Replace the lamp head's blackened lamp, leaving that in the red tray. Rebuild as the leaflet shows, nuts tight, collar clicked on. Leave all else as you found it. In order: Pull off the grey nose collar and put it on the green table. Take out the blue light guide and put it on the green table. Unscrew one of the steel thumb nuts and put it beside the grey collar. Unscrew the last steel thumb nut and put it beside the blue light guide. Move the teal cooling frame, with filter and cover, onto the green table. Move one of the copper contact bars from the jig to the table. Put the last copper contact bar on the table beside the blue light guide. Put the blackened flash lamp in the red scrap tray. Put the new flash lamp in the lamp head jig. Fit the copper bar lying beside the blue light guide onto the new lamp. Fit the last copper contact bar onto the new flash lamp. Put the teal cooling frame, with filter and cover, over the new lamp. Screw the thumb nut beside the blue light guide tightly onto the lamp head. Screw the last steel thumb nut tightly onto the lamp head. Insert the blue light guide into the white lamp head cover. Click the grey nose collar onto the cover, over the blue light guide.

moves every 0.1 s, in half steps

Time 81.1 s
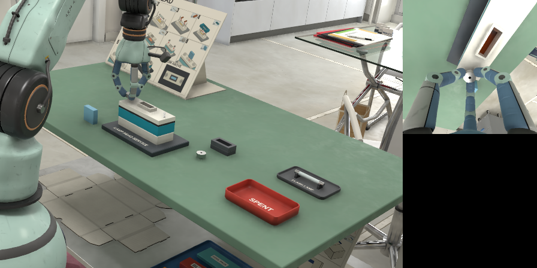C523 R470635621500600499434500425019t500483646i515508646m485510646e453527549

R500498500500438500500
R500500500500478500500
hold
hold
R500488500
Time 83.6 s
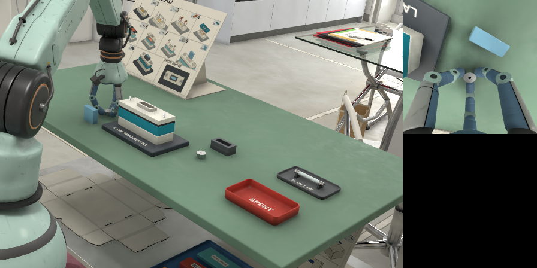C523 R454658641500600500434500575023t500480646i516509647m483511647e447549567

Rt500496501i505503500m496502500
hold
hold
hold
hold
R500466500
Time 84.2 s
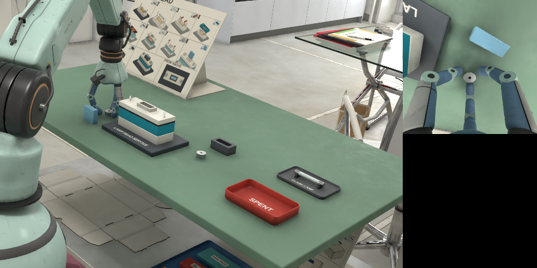C523 R454657641500600500434500575034t500475647i522512646m478513647e447549567

R500430500
R499412498
R499414498
R500414500
R502424499
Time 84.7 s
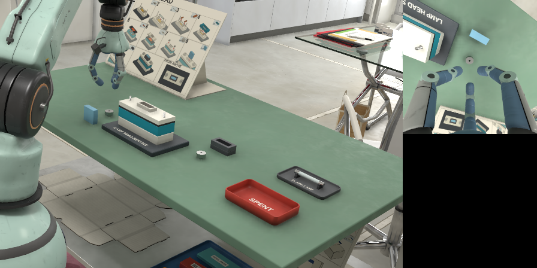C523 R454634641500600500434500575034t500475647i522512646m478513647e446538561

R502456499
hold
R498500501
hold
R500500500t500499500
Rt500492503i507504503m493504503
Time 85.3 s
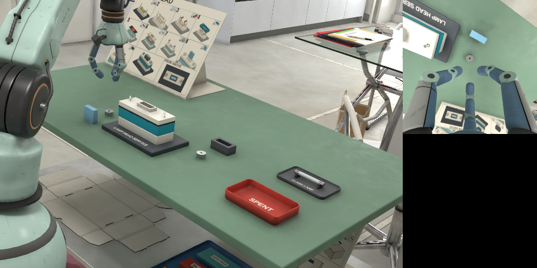C523 R454630641500600500434500575034t500475647i522512646m478513647e445537559

Rt500473505i523513505m477513505
Rt500460503i539523503m461522502
Rt500455498i542524498m458524497
Rt500467495i530517495
hold
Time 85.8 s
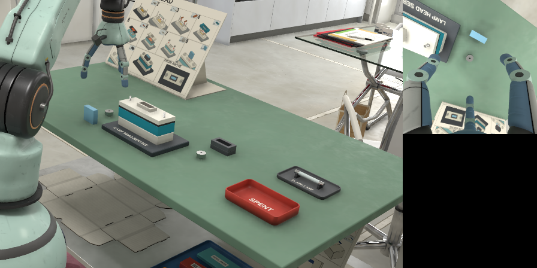C523 R454630641500600500434500575135t500425649i565538649m435538649e445537559

hold
Rm498501499
hold
R505500496500506500500t500505500i496498500m504497500
R523498478500534500500t500513500i490495500m510494500
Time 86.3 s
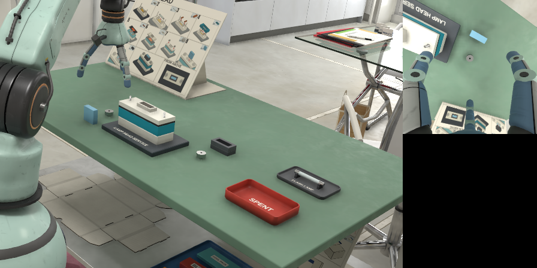C523 R454630640500600500435500576142t500419647i570540647m430540647e446536559

R546496456500564500500i490495500
R562494443500582500500t500509499i491495499m509495499
R566492436500592500500t500506499i492495499m509495499
R568494435500594500500t500505500i491494500m509495500
R570494434500596500500t500505500i490494500m510494500
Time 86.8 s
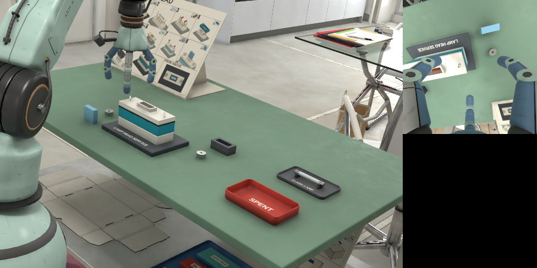C523 R470629625500600500506500600111t500435646i555532647m446531646e452527549

R566498436498594501500t500506500i496497500m505497500
R562506440498588501500t500508500i496498500m504498500
R548528454500568500500t500508500i497499500m503499500
R528548474499544498500t500501501i491495500m509495500
R514538488499522498500t500501500i498499500m502499500
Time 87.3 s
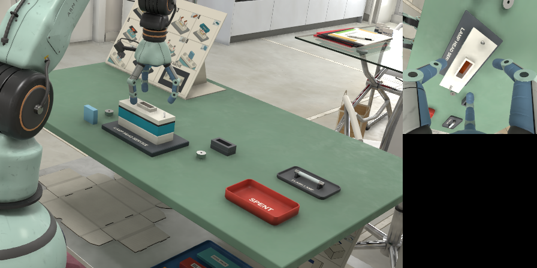C523 R484634611500600500569500572093t500444647i547527647m454527647e458524543

R505514496500506500500i499499500m501499500
Rt500503500i503501500m497501500
Rt500502500i502501500m498501500
R498504501
R498518501
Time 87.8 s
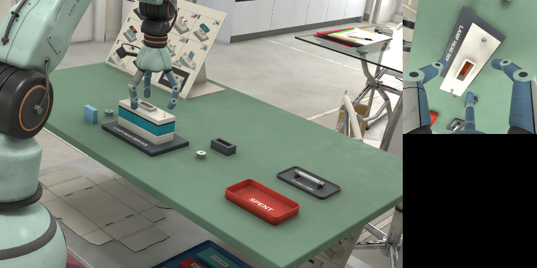C523 R485636611500600500571500570092t500446647i546527647m454527647e459524543

R500532500
R500538500
R500538500
R500532500
R500526500t500506500i495497500m505497500
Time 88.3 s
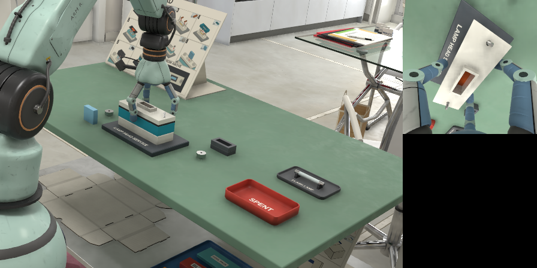C523 R485645611500600500571500570092t500446647i547527647m454527647e460528547

Rt500512498i490494497m510494497
Rt500512497i490494497m510494497
R500500500t500509495i489494492m511494492
Rt500504501i497497502m506495499
Rt500510500i493493501m510492498
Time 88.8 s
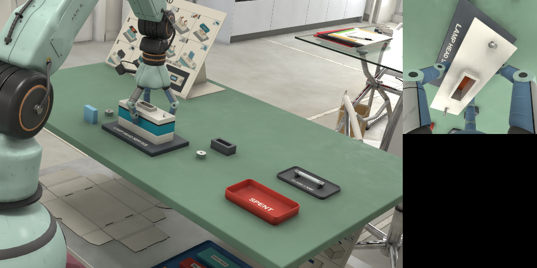C523 R485647611500600500571500570072t500452644i536523642m465522642e461529548

Rt500517499i489490501m513488498
Rt500519498i487488498m514488497
Rt500519497i488488497m512487495
Rt500518497i491488497m509487496
Ri492487497
Ri493486497m507486496
hold
R498498501i494486497m506486496
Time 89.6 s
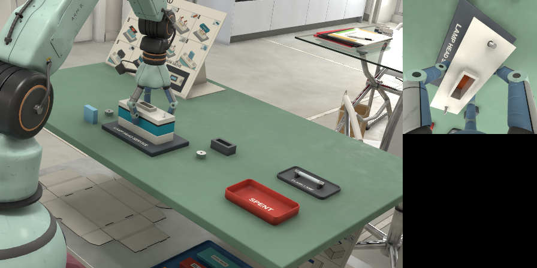C523 R485647611500600500571500570066t500453646i532521645m470521643e461529548

R498482501
R500464500m505485497
R499452498i495486497m504486497
R499448498
R499446498
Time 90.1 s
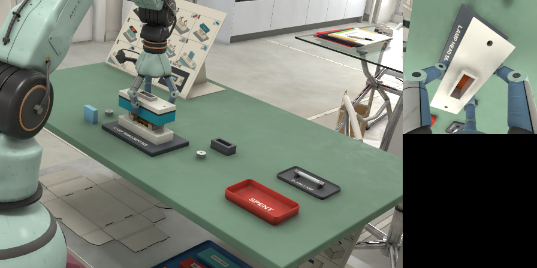C523 R485638611500600500571500571066t500452647i532520645m469520643e459525544

R501446502i496485497m503486497
R517450514
R537456532
R564478554
R581506568
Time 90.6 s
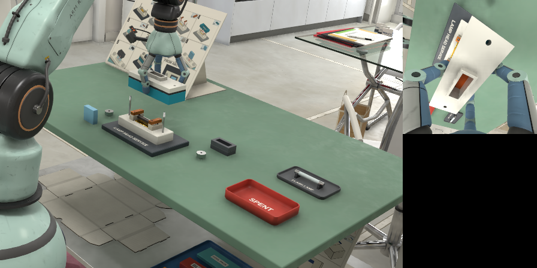C523 R492627618500600500571500571066t500451647i532519645m469519643e461527545

R581534568
R572558560
R550584541
R529600525
R514590514
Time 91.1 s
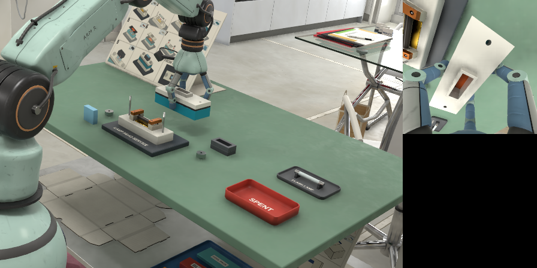C523 R508644631499600499571501570066t500451647i532519645m469519643e471551559

R508572506
R503548503
R500532500t500515498i495493499m503491499
R499514498t500505500i499497500m501497500
Rt500499500i501500501m499500501
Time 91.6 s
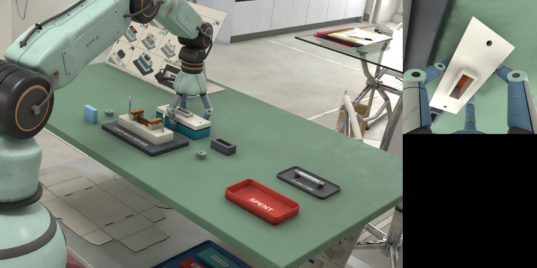C523 R509657632500600500571500571066t500451647i532520646m469519643e473558562

Rt500497500i503501501m497501503
Rt500495500i505502501m496502503
Rt500494500i512505501m487506503
Rt500496500i514506500m487506501
Rt500501500i509504500m491504500
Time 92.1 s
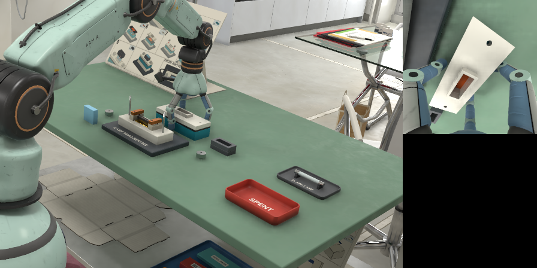C523 R509657632500600500571500570086t500444647i542525647m458525647e473558562

Rt500503500
hold
Rm499500500
hold
hold
R500476500
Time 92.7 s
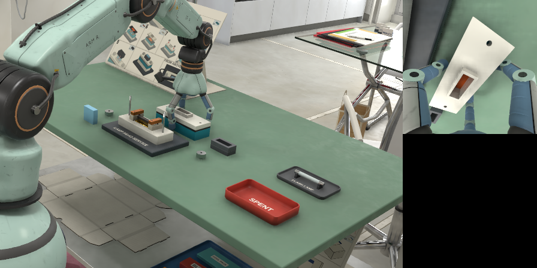C523 R509656632500600500571500571090t500447647i545526647m454526647e473558562

R500452500
R499442498
R497440497500506500500t500506500i495497500m505497500
R485440479500540500500t500512497i490494496m510494496
R472440458500574500500t500512496m510494495
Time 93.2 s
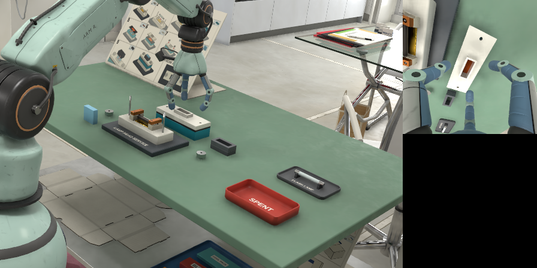C523 R507640629500600501584499555074t500455645i539523645m461522645e470548558

R461450438498592501500t500511492i490494491m510494491
R455464428498596501500t500511490i489493488m512494489
R451470423498596501500t500513490i490494490m511494491
R451472423498594501500i491495495m509495495
R451484426500596500500i497499498m502499498
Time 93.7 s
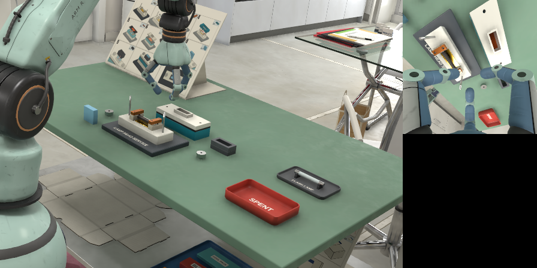C523 R495631610501600500595499470040t500472633i524514633m476514633e463526543

R456504432500592500500i496498499m503498499
R470534455500572503500t500502500
R489558481500548503500t500494504i496498499m504498499
R499544496498522501500t500501500i499499500m501499500
R500516500t500502499
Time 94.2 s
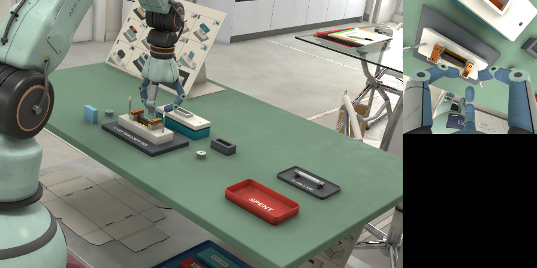C523 R490640602500600500571500429036t500471634i521512632m479512632e461522539

R500500500500500500500
R500498500
hold
hold
R500520500
R500538500
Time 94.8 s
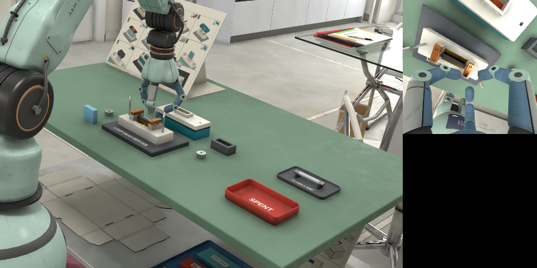C523 R489641601500600500571500429034t500474633i521512632m478512632e461523540

R501540502
R501530502t500506500i495497500m505498500
R500516500t500512500i490494500m510495500
Ri490494500m510494500
Ri496498500m506496500
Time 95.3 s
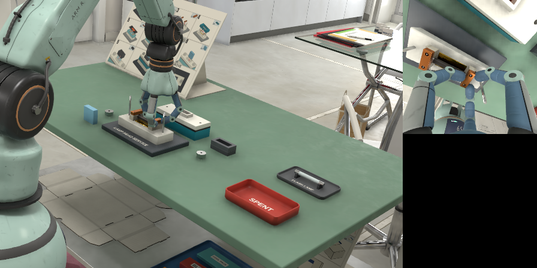C523 R490648602500600500571500429018t500483633i514508633m485509633e463526543

Rt500498498i499499498m501499498
Rt500499497
Rt500502497i497497497m502498497
Rt500505499i497497499m503498499
Rm502498500
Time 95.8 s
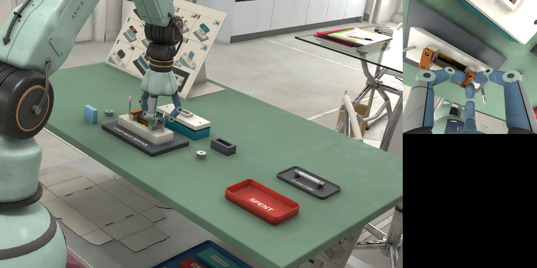C523 R490648602500600500571500429015t500483632i512508631m487508631e463526543

hold
Rt500503499m501497499
R500498500t500503498i499497499
R500486500
R499470498
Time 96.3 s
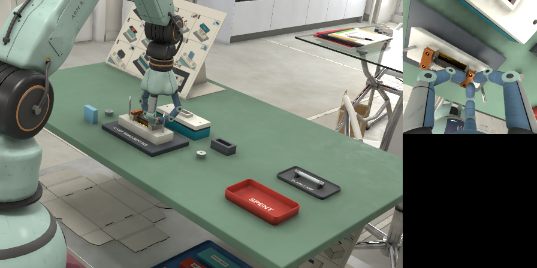C523 R490647602500600500571500429015t500483633i512508632m488508632e462525542

R500444497
R506424485
R524440448
R542472410
R549512396
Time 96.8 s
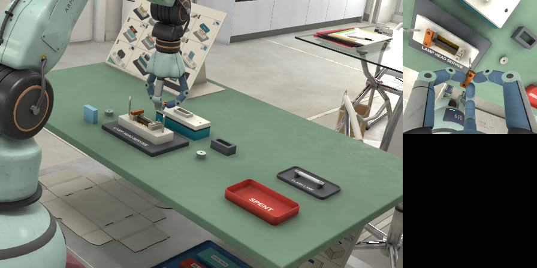C523 R494633591500600500571500429015t500483633i512508632m488508632e461516531

R545544402
R538578418
R530598436
R519594458
R512578474499500498500
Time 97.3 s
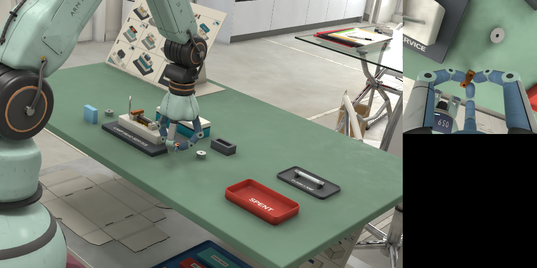C523 R503653571499600500571501429015t500483633i512508632m488508632e470520531

R507552489
R500532497t500502499m500497499
R500516500t500501500i500499500m500499500
Rt500499500i501501500m499501500
Rt500497500i503502500m497502500
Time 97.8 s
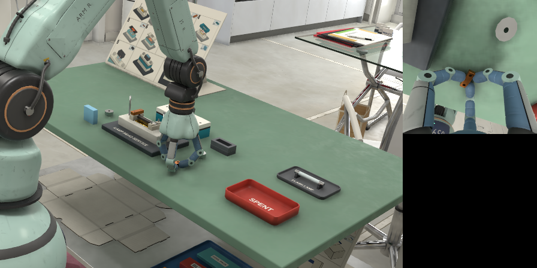C523 R504661569500600500571500429016t500482633i512508632m487508632e473525534

Rt500495500i505503500m495503500
Rt500494499i507503500m493503500
Rt500497499
hold
hold
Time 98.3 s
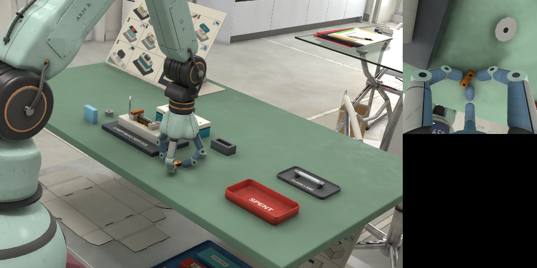C523 R504661569500600500571500429030t500477632i519512632m480512632e473525534

hold
R500474500
R498448501500492500500t500498500i502501500m498501500
R492432509500454500500
R486428520500412500500
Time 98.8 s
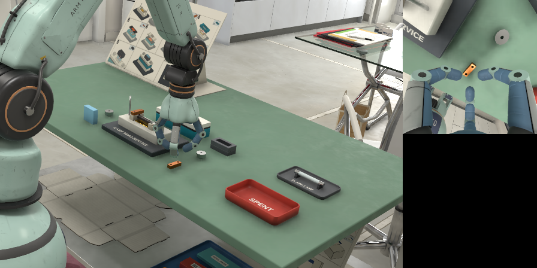C523 R503650571500600500586500448033t500475632i521512632m479513632e469519530

R480426530500392500500
R478430536497390500500
R473440546497390500500
R465452555498388501500
R461472562498390501500
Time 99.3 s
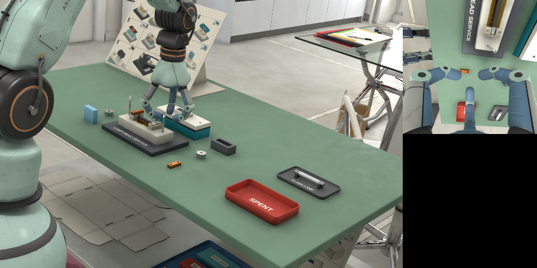C523 R496633583501600500588500548034t500475632i521513632m478513632e461514527

R457486570500388500500
R456496571501388502500
R456498571498388501500
R456496571500388500500
R454496570500390500500
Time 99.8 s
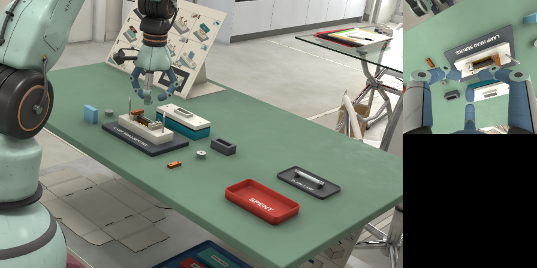C523 R484632602501600499502501600034t500475632i522513632m478513632e457518535

R453500571501388502500
R457508570501392502500
R469532553500414500500
R480550532500442500500
R492538515501470502500
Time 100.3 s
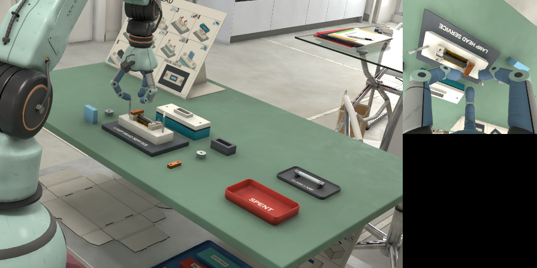C523 R475639616500600499431501572034t500475632i522513632m478513632e455526547

hold
hold
hold
R498518501
R498536501
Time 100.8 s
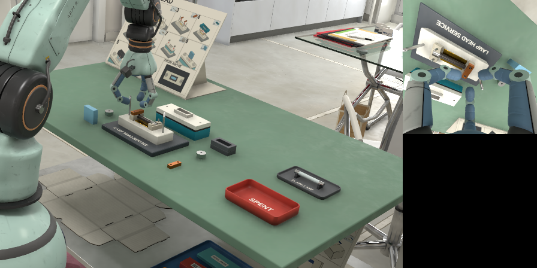C523 R475643616500600500430500571034t500475632i522513632m478513632e456528548

R501538502
R501530502502500499500t500507500i495497500m505497500
R500518500t500513500i490494500m510494500
Ri490494500m510494500
Rt500501501i498499500m503498500
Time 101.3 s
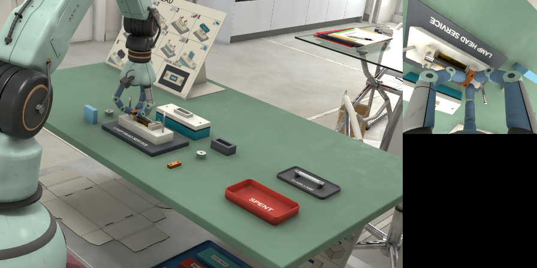C523 R475648616500600500430500571017t500484633i514509633m486509633e457530551

Rt500498499i500500498m500500498
Rt500498498
R500500500t500503498i497497498m503498498
hold
hold
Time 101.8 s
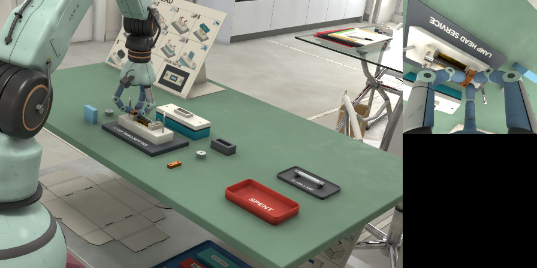C523 R475648616500600500430500571016t500483632i513508631m487508631e456530551

hold
hold
R500486500
R500468500
R496444501
R485428507
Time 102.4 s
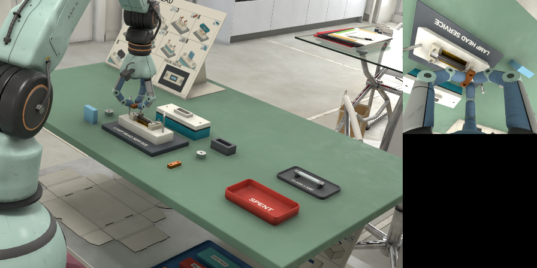C523 R475641616500600500430500571015t500483632i512508631m488508631e455527548

R453442531
R419472555
R400506571
R400528571
R404546566m500498500
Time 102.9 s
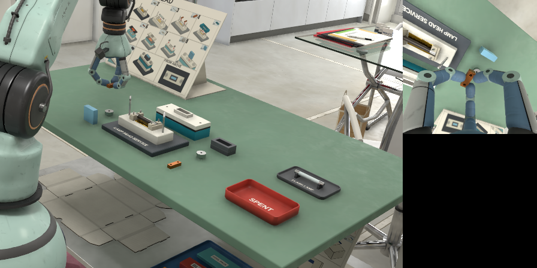C523 R454636631501600500430501571015t500483632i512508631m488508631e446531555

R408558562
R412566561
R417570557
R441570542
R465568524
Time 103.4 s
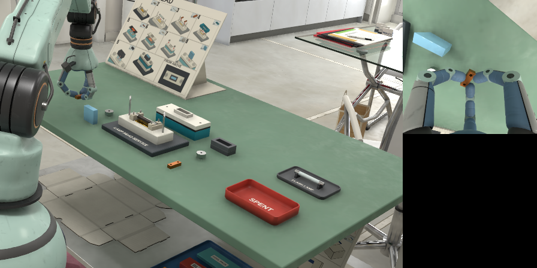C523 R432654646501600499430501571015t500483632i512508631m487508632e435550569

R486550509
R495534504m501499499
R500516500t500501499i501500500m499500499
Rt500497500i505502501m495502501
Rt500495500i507503501m493503501
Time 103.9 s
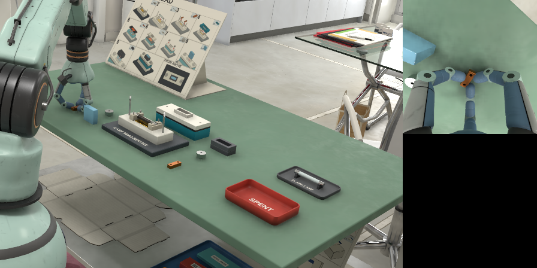C523 R430662647500600500430500571017t500482632i513508632m487509631e434555572

Rt500495500i507503501m493503501
hold
hold
hold
hold
hold
